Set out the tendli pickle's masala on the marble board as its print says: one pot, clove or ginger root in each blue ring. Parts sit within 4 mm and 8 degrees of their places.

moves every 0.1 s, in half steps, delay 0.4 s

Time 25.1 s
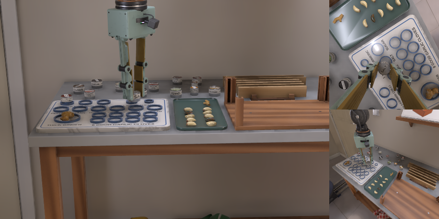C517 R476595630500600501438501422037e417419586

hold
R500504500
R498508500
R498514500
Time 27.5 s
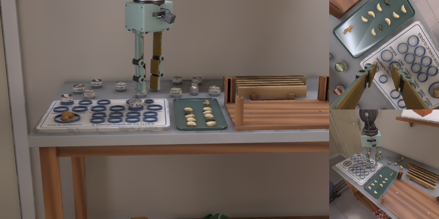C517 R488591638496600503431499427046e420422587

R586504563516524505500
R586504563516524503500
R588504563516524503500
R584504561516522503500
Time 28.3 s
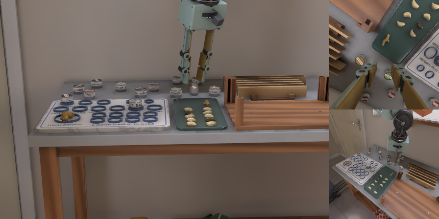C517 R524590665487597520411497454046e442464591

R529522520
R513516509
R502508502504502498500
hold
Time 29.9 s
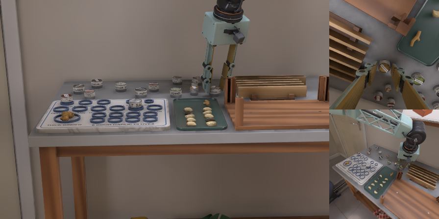C517 R539602675488595529407500463046e449497592

R500500500500500500489
hold
hold
hold
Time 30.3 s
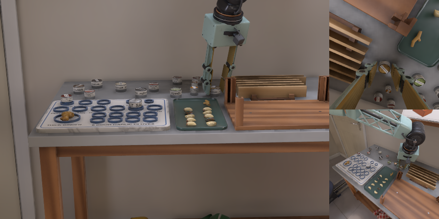C517 R539602675489595529407500464046e449497592

hold
hold
R500496500
R500482500
R500464500
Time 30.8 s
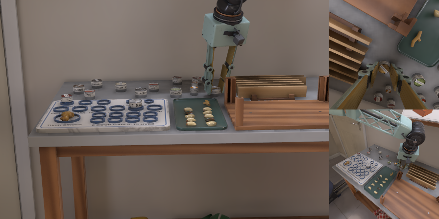C517 R539602675489595529407500464037e449496592

R500450500
R496446498
R481454489500496500500
R459468477498492500500
R440480464498490500500
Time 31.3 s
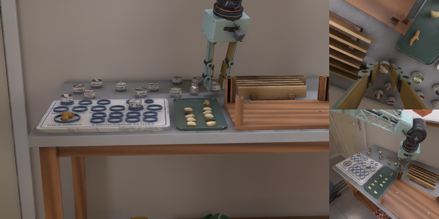C517 R539598675489595529407500464037e449494591

R426488457498488502500
R419494449500486502500
R413498447498482502500
R409498444498480502500
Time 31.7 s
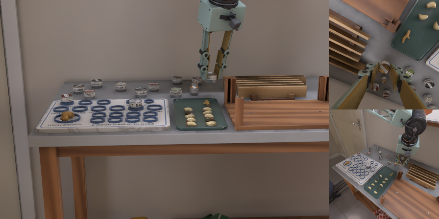C517 R532590671488595529408501460037e445472589

R409496446496478502500
R409498446496478504500
R409498448496478504500
R409500448496478504500
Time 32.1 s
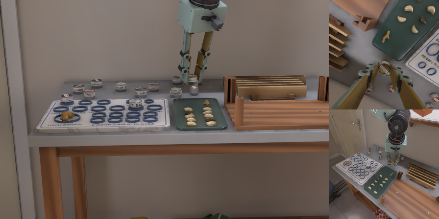C517 R514589660486595529413502450037e439448585

R409500446496476504500
R409500446496478506500
R411500447496480506500
R409500448496480504500
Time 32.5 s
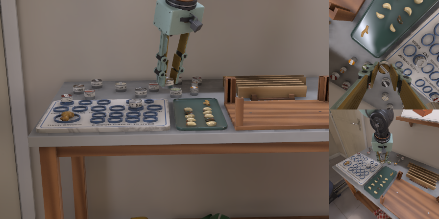C517 R496589649483595526422503438037e432433581

R411502449498480504500
R421510455498484504500
R438518462496488504500
R463528480
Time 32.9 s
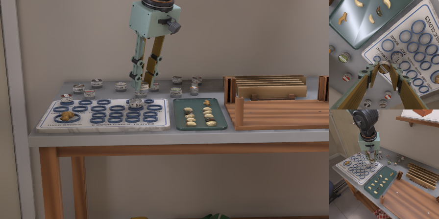C517 R479589638480595523430502429037e427424578

R486538493498496504500
R498534500
R502518502498498504500
hold
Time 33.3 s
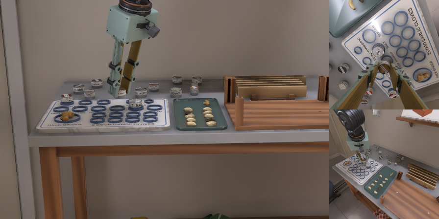C517 R464592629478595520437502422037e422416576

hold
hold
R500502498
R502508498
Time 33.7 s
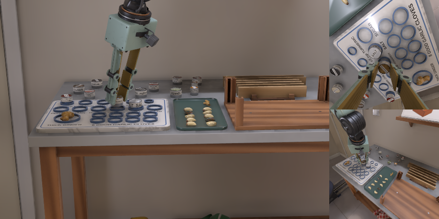C517 R463596629475595519438500422037e425420577

R502514498
R500516500
R500512500
hold
R500500500500502498500
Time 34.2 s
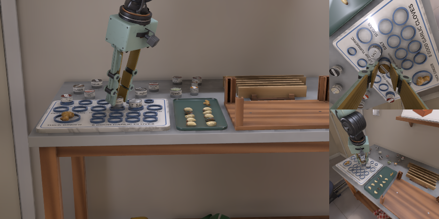C517 R464597629475595519438500422037e425421578

hold
hold
R502500500500500500507
hold
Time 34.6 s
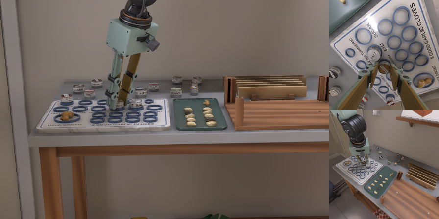C517 R464599629475595519438500422037e426422578

R500500500
hold
R500496500
R500478500
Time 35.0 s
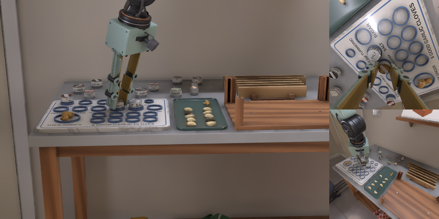C517 R464599629476595519437500422037e426422578

R502458502
R517456515500504500500
R538470530500510502500
R559486548500516502500
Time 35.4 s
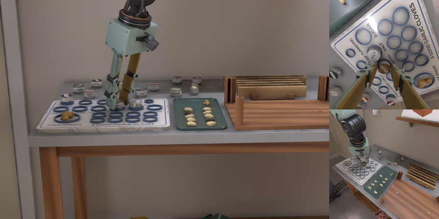C517 R464599629476595519437500422044e425421578

R573494559500522500500
R578498567502526500500
R580502567502528498500
R582502567502530498500
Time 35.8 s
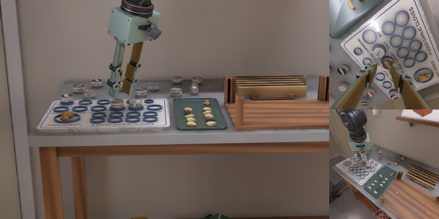C517 R469591633477595520434500425044e424420578

R580502567502532496500
R580502567504534496500
R580500567504534496500
R582502567504532496500
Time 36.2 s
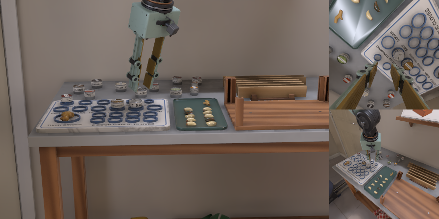C517 R484590646480595523422498438044e429430582

R582504569504530496500
R580504569504528496500
R578508567504526496500
R565516554504522496500
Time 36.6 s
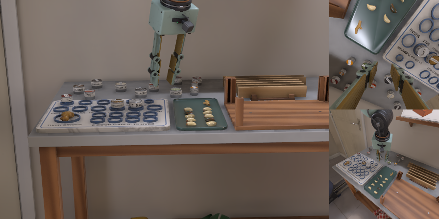C517 R501590659485595526410498457044e433441587

R550522541504516494500
R529520524
R511516511
R500510502502502496500
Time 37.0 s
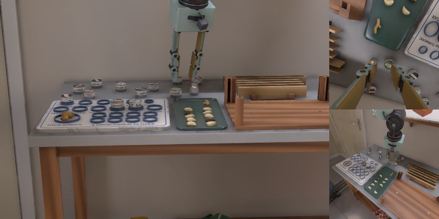C517 R517591673490595528403497475044e438457592

hold
hold
hold
R502518500500500500491
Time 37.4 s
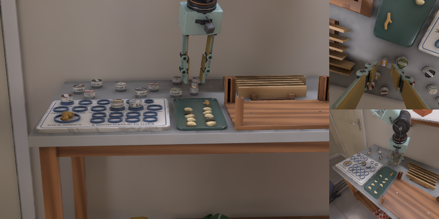C517 R522595677493595530402499479044e439461594

R504534500
R504540500
R502528500
R500512500
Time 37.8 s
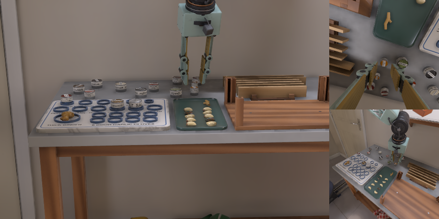C517 R521595677494595530402500480044e439461594

R498508500
R498502500
hold
R500500500500500500489
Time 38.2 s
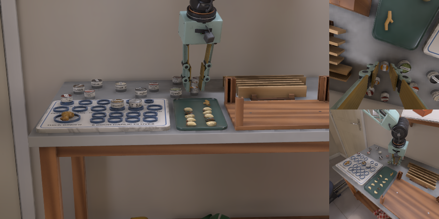C517 R522602677494595530402500480035e440466595

hold
hold
hold
R502496500
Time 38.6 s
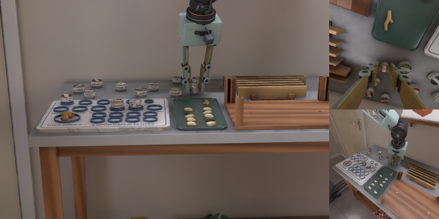C517 R522602677494595530402500480035e440466595

R502482500
R500464500500500500497
R498448500
R496444498
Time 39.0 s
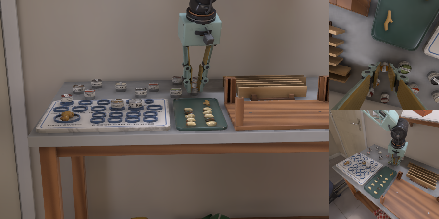C517 R522602677494595530402500480026e440466595

R479454487
R456468471
R431482456
R415490447
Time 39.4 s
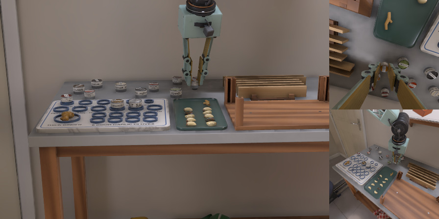C517 R522594677494595530402500480026e439462594

R405496442
R403498442
R403500442
R403502442
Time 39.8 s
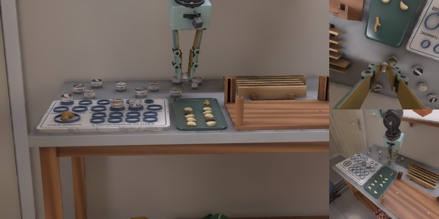C517 R509589669495595531402501480026e432441589

R405502442
R409504444
R423512455
R442522466
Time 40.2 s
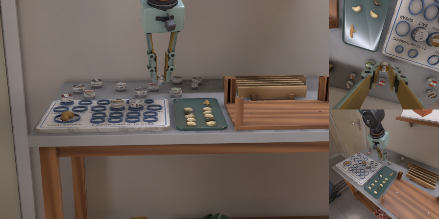C517 R492589658496595532402502481026e426428585

R469536484
R488540495
R500528502
hold
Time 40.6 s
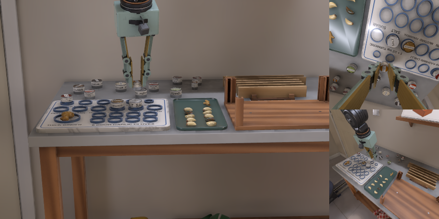C517 R474591647496595531402502481026e419416581

hold
hold
R498504498
R498508498
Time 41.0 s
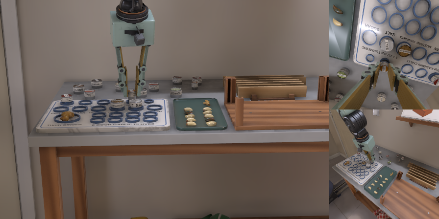C517 R472596646494595530402500480026e421419583

R498514498
R500516500
R500510500
R500504500
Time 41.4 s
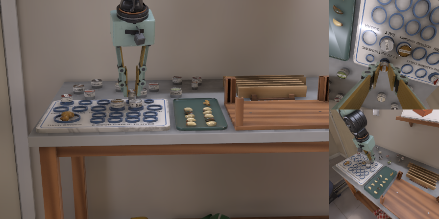C517 R472596646494595530402500480026e421419583

hold
hold
R500500500500500500507
hold
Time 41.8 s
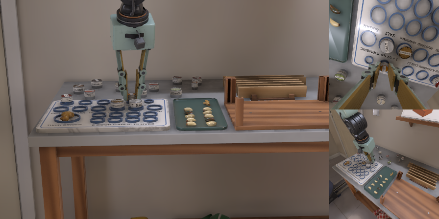C517 R472599646494595530402500480026e422421583

hold
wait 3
R500496500
R500480500
R504462502
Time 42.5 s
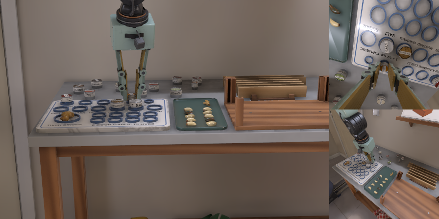C517 R472599646494595530402500480033e422421583

R519460517502502500500
R538470536506504500500
R559486558508504502500
R574492571510506503500
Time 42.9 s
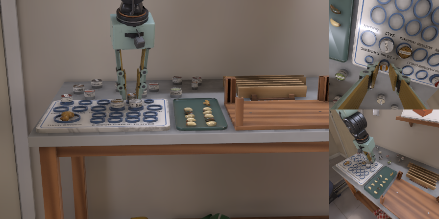C517 R472596646494595530402500480033e420419582

R581498577514508503500
R581500577516510501500
R581500577518510499500
R581500579518510497500
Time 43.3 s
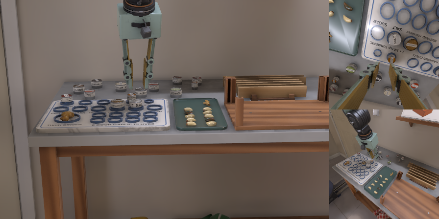C517 R481590654494594533402500482033e423423584

R583500579518510497500
R583500579518512497500
R583504579518510497500
R578506575518510497500
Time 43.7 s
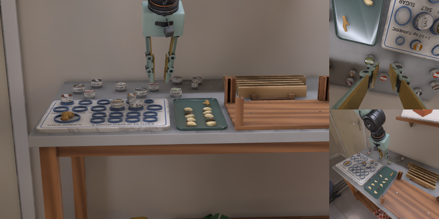C517 R495590668493591540401498487033e428433587

R568512564516508497500
R549520549512506497500
R528518528
R511514511
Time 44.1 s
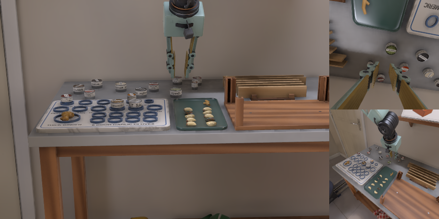C517 R514591686496587549400499494033e436453592

hold
R500504500
hold
hold
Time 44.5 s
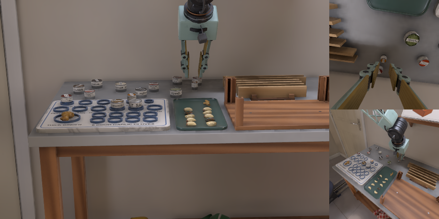C517 R522594694497585553400499496033e439463594

R502518500502500500496
R502536500
R502542500
R500528500
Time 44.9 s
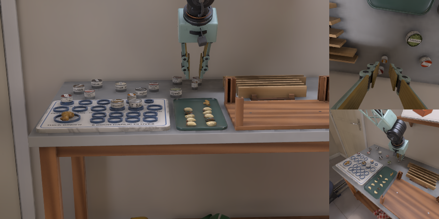C517 R523595694499584554400500497033e439462593

R500514498
hold
hold
hold
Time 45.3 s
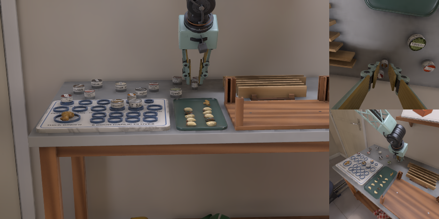C517 R523601695498583555400500497029e441467594

hold
R500500502498500500489
hold
hold
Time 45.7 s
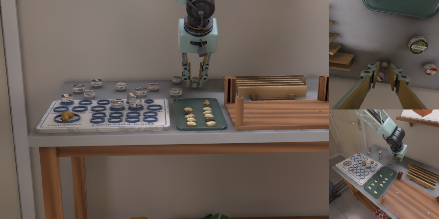C517 R523602694498583555400500497029e441467594

hold
hold
hold
R500496500
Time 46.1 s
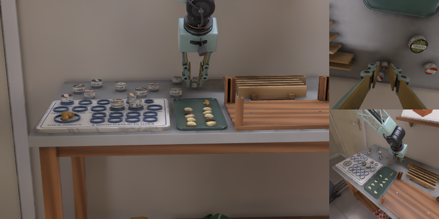C517 R523602695498584554400500497021e441467594

R500482500
R500464500
R500448498
R496444496
R483454479
R465470456
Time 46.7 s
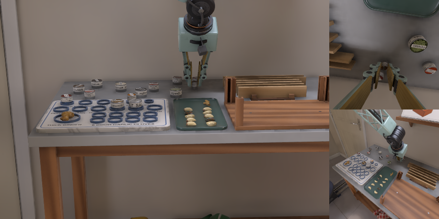C517 R523600695499584555400500497020e440465594

R448482433
R435490416
R429496410
R425500407
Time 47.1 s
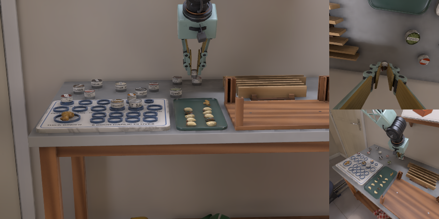C517 R521590692499584555400500497020e437453591

R425500407
R427502407
R427504409
R429506414
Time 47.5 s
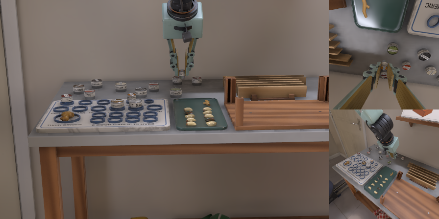C517 R508588674501583556400502498020e433435582

R438514426
R453524445
R476536472
R491540491
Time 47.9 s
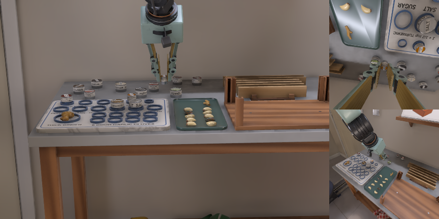C517 R495588658501583556400502499020e430426575

R498530500
hold
hold
hold
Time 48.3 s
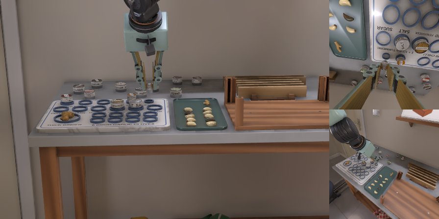C517 R486592646500583555400501498020e430422570

R500504500
R502508500
R502514500
R500516500
